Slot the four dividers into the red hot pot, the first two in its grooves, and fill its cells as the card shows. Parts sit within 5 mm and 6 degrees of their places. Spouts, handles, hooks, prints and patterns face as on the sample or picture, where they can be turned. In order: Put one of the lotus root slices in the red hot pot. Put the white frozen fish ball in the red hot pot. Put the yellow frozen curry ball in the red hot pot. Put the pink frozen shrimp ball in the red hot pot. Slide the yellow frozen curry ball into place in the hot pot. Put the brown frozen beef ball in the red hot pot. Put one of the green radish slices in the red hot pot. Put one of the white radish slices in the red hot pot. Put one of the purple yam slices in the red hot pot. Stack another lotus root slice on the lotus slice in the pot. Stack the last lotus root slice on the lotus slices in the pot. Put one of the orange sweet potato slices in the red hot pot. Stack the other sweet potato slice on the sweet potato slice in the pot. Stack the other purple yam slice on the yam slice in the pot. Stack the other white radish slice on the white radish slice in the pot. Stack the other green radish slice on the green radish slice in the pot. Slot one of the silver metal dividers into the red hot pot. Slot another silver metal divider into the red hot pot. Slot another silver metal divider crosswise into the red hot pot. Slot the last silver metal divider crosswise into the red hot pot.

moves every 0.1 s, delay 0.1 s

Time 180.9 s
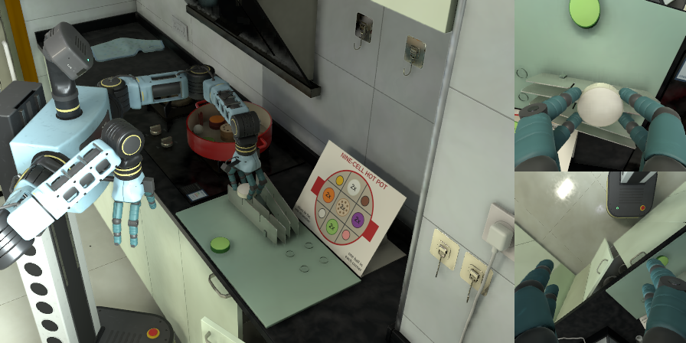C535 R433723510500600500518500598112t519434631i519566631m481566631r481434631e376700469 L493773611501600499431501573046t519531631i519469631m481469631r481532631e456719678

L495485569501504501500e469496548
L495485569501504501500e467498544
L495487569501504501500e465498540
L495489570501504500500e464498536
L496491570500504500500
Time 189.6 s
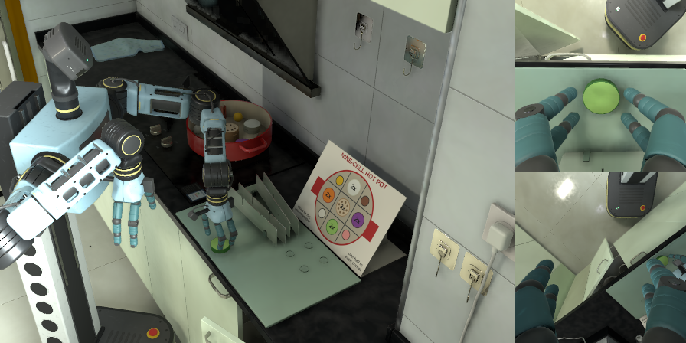C535 R432723510500600500518500598112t519434631i519566631m481566631r481434631e376700469 L474794578500600500448500585057t519537631i519464631m481464631r481536631e461729653

L499500502
hold
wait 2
L499505501
L498511501
L498517501
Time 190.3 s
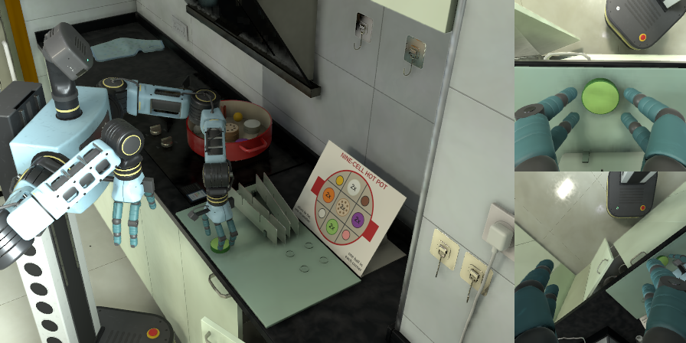C535 R432723510500600500518500598112t519434631i519566631m481566631r481434631e376700469 L474795578500600500448500585057t519537631i519464631m481464631r481536631e461729653

L498517501
L499512502
hold
hold
Lt500495500i500505500m500505500r500495500
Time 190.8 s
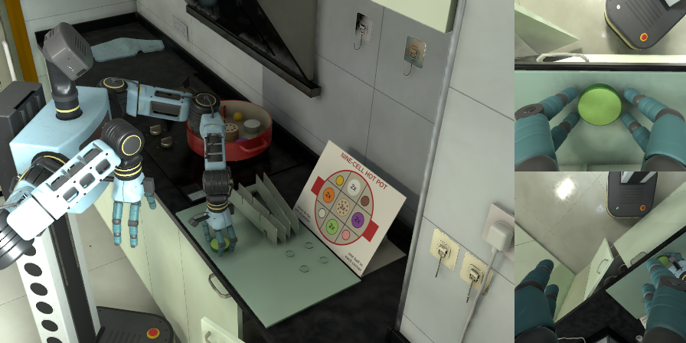C535 R433723510500600500518500598112t519434631i519566631m481566631r481434631e376700469 L473801579500600500448500585057t519537631i519464631m481464631r481536631e460732653

hold
Lt500495500i500505500m500505500r500495500
Lt500495500i500505500m500505500r500495500
Lt500495500i500505500m500505500r500495500
Lt500495500i500506500m500501500r500499500
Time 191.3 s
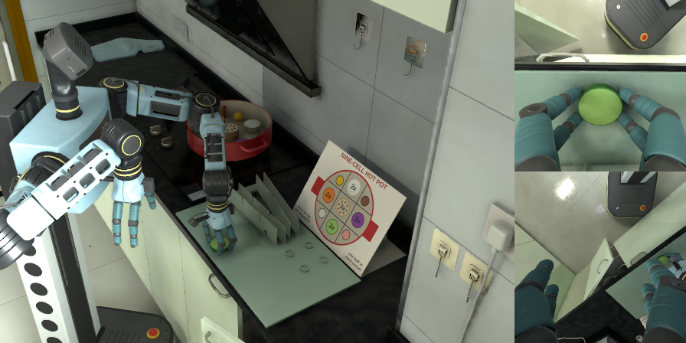C535 R433723510500600500518500598112t519434631i519566631m481566631r481434631e376700469 L473801579500600500448500585045t519530631i519469631m481469631r481531631e460732653

Lt500498500i500504499m500504499r500496499
hold
L500499501
L500494501
L499487501
L499474503
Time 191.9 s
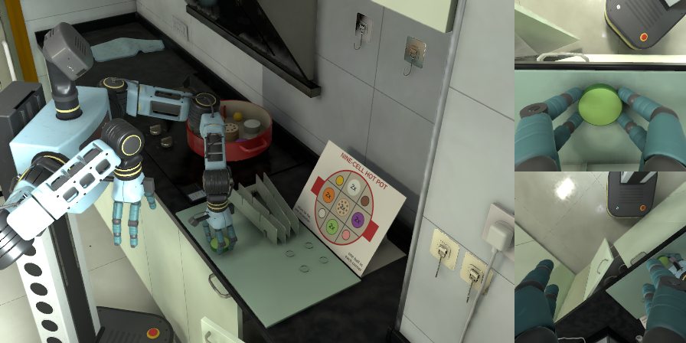C535 R433723510500600500518500598112t519434631i519566631m481566631r481434631e376700469 L474800579500600500448500585043t519530631i519470631m481469631r481530631e460732653

L499463507e503480507
L499457521
L498458536
L497465551
L496472560
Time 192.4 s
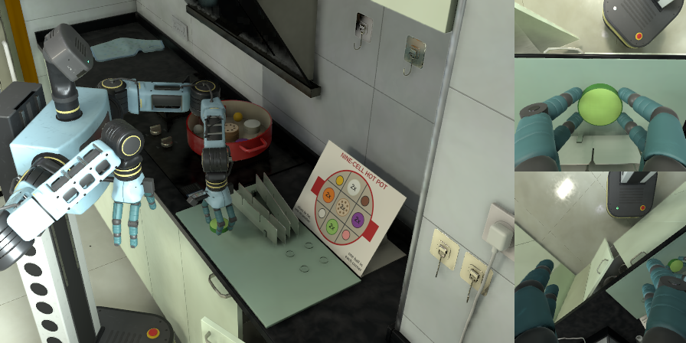C535 R433723509500600501518499598112t519434631i519566631m481566631r481434631e376700470 L473786584501600500448501585043t519530631i519470631m481469631r481530631e461725660

L496478565
L496482567
L497483567e472490559
L497484568
L496484568
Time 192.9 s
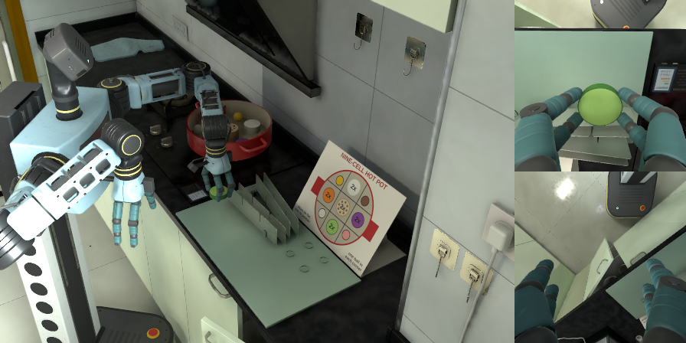C535 R433723510500600500518500598112t519434631i519566631m481566631r481434631e376700470 L472776613501600499448501585043t519530631i519470631m481469631r481530631e453721685

L496484568
L495484568
L494485568
L492486568
L491487567
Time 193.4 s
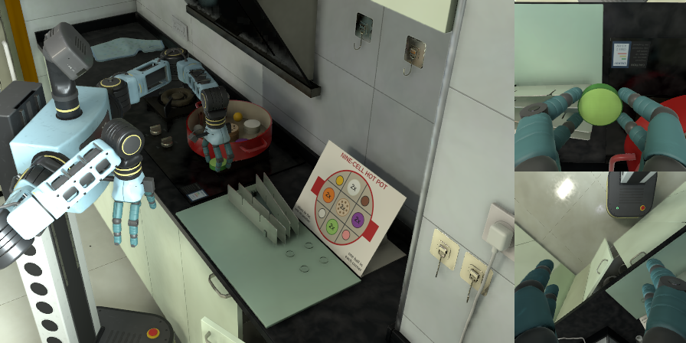C535 R433723510500600500518500598112t519434631i519566631m481566631r481434631e376700469 L470769641501600499448501585043t519530631i519470631m481469631r481530631e434718706

L489488567
L487489567
L484491567
L482493567
L480497565e445504509
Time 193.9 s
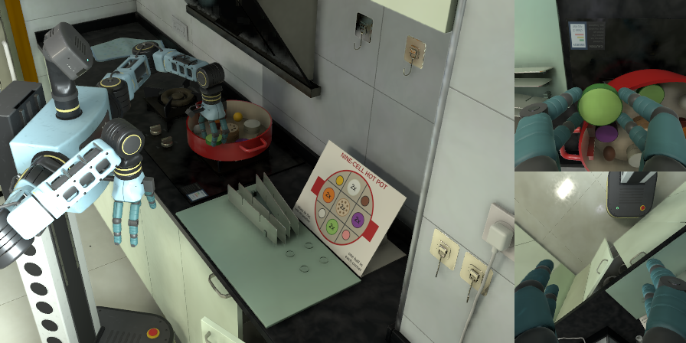C535 R433723510500600500518500598112t519434631i519566631m481566631r481434631e376700469 L465764669501600499448502585043t519530631i519470631m481469631r481530631e409718718

L478501562e448505505
L480511551e457505502
L484520538501500501500e467502500
Re500500499 L490523523e481502499
L494520511
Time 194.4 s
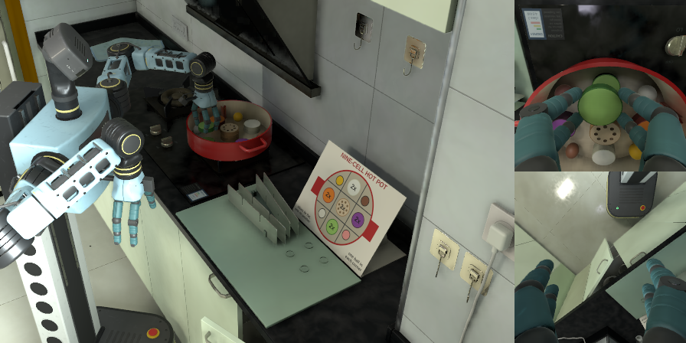C535 R432723510500600500518500598112t519434631i519566631m481566631r481434631e376700470 L458768691500600499448501586043t519530631i519470631m481469631r481530631e388720720

L497512504
hold
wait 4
L499500499
hold
L499499499
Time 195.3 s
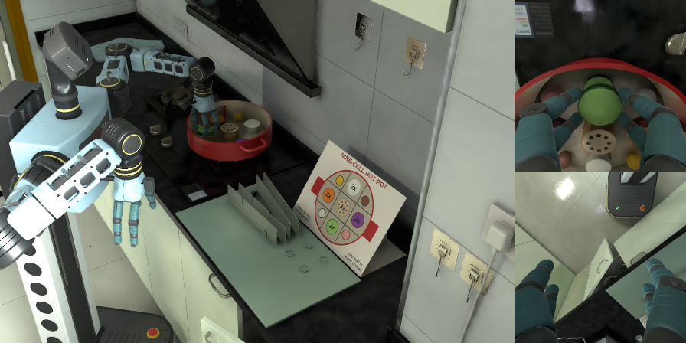C535 R433723510500600500518500598112t519434631i519566631m481566631r481434631e376700469 L457773693500600500448500585043t519530631i519470631m481469631r481530631e385720720

L499499499
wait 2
L499505499
L499511499
L499517499
L499520499
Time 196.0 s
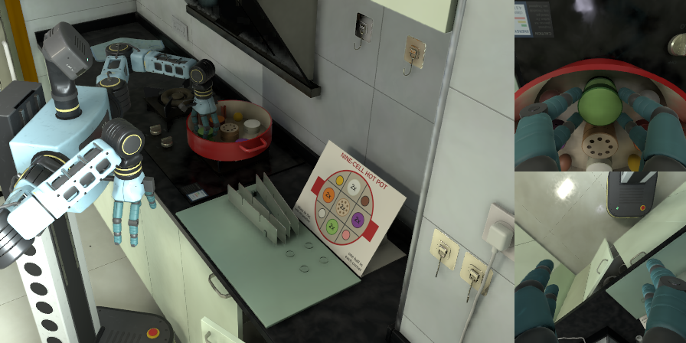C535 R433723510500600500518500598112t519434631i519566631m481566631r481434631e376700469 L457775692500600499448500585043t519530631i519470631m481469631r481530631e386720720

L499518499
L499514500i500502500m500502500r500498500
L498508500t500499500i500501500m500501500r500499500
Lt500501500i500499500m500499500r500501500
Lt500504500i500497500m500497500r500503500
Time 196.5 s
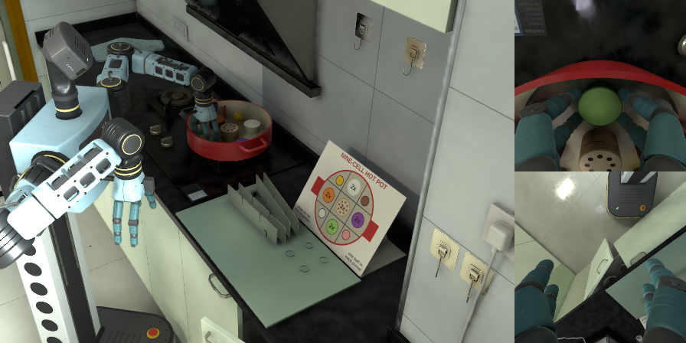C535 R433723510500600500518500598112t519434631i519566631m481566631r481434631e376700469 L457781692500600499448500585044t519530631i519470631m481469631r481531631e386719720

Lt500505500i500495500m500495500r500505500
Lm500496500
Lt500503500m500498500r500502500
Lt500501500r500501500
L499498500
L499493500
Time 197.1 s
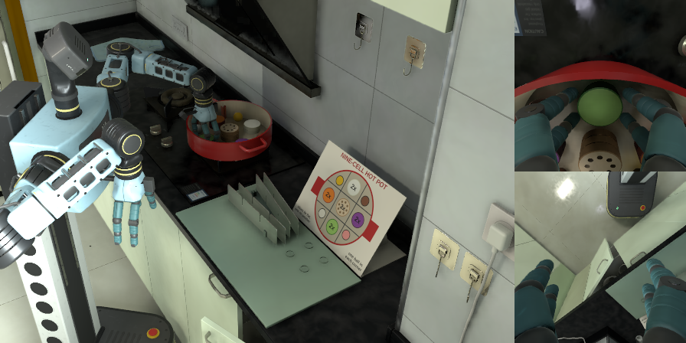C535 R433723510500600500518500598112t519434631i519566631m481566631r481434631e376700469 L457781692500600500448500585054t519535631i519465631m481465631r481535631e386719720

L499486500
L500475499501504500500
L501467496501509500500
L503464489500515500500
L506467481500520500500t500494500i500506500m500506500r500494500
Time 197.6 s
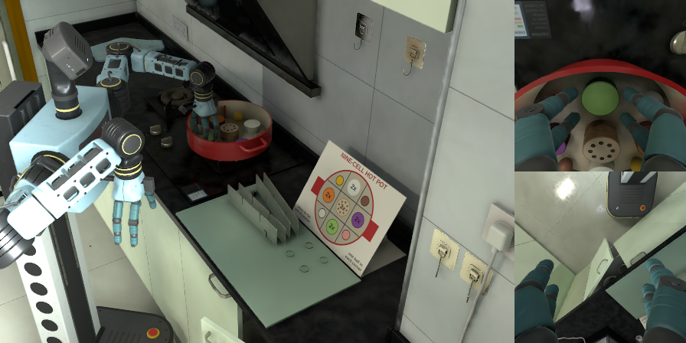C535 R433723510500600500518500598112t519434631i519566631m481566631r481434631e376700469 L457774692500600500451500587054t519535631i519465631m481465631r481535631e386719720

L510475472500523500500t500488500i500512500m500512500r500488500
L513482466500523500500t500488500i500512500m500512500r500488500
L514489465500521500500t500487500i500513500m500512500r500488500
L513494466500519500500t500494500m500509500r500491500
L512497468499517500500t500497499i500505499m500504499r500496499
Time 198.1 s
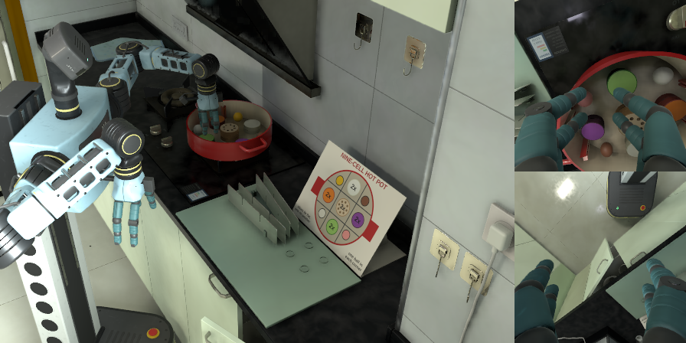C535 R433723510500600500518500598112t519434631i519566631m481566631r481434631e376700469 L462764681500600500480500598029t519522631i519477631m481477631r481523631e397719720

L512499468499517500500t500496500i500505500m500504500r500496500
L512500468499517500500t500497499i500504499m500503499r500497499
L512500468500517500500r500497499
L514500464500519499500t500499500m500501500r500499500
L515500461500521499500t500498500i500503500m500502500r500498500
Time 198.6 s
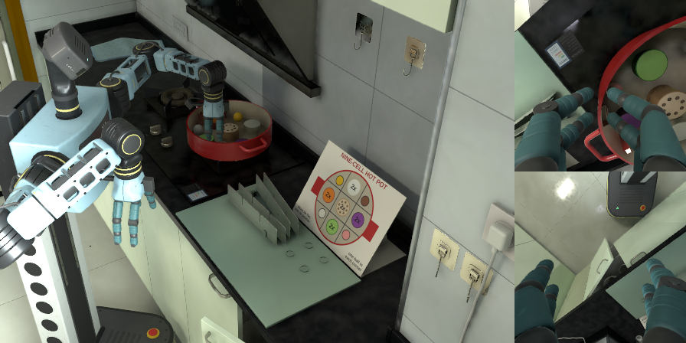C535 R433723510500600500518500598112t519434631i519566631m481566631r481434631e376700469 L467764667499600500506500600015t519516631i519484631m481483630r481517630e411718718

L516501458499523499500t500499500i500501500m500501500r500499500
Re500500500 L516502458499524500500t500499500i500503500m500502500r500498500e540497480
L516504459499524500500i500501500m500501500r500499500e538496478
L515504460500523500500t500499500i500502500m500502500r500498500
L514505461500523499500t500500501i500498501m500500501r500500501
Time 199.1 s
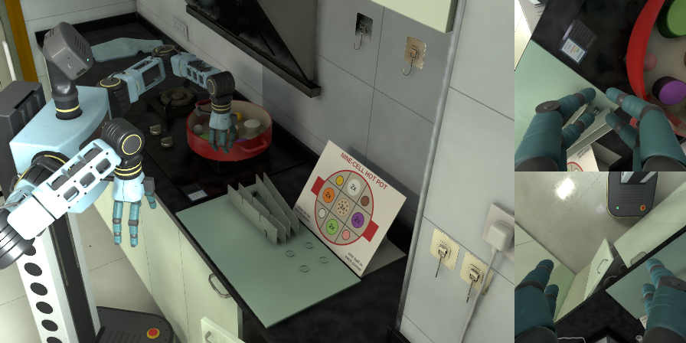C535 R433723510500600500518500598112t519434631i519566631m481566631r481434631e376700469 L475764650499600500538500592011t519514631i519487631m481485630r481515630e428717710

L514505463500522499500
L512505469499519499500t500501500
L510506474499515500500i500499500
L509507475499514500500
L510510472500514499500
